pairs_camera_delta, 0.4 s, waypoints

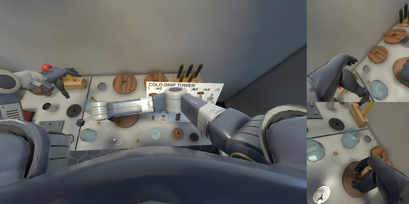R -244 90 652, 13 60 79, -49 -65 58, 30, tips 15 24 125, 24 68 125, 7 69 125, -10 41 61, -22 40 55. L -387 -80 532, 1 36 93, -22 91 -35, 96, tips 15 12 123, 21 -106 124, 4 -106 125, -13 -107 122, -28 -104 102. Base. Head -3 66. Camera 767, 0 -41 -91

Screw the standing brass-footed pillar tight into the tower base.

R: position x=+0 y=+1 z=-1 rotation rx=+0.1 ry=-21.0 rz=-46.3 grip=+1 thumb thumb_x=+0 thumb_y=+0 thumb_z=+0 index index_x=+0 index_y=+1 index_z=+0 middle middle_x=+0 middle_y=+0 middle_z=+0 ring ring_x=+0 ring_y=-1 ring_z=+5 little little_x=+0 little_y=+0 little_z=+1 | L: position x=+0 y=+0 z=+0 rotation rx=+0.0 ry=-0.1 rz=+0.0 | base forward=+0 left=+0 turn_left=+0.0
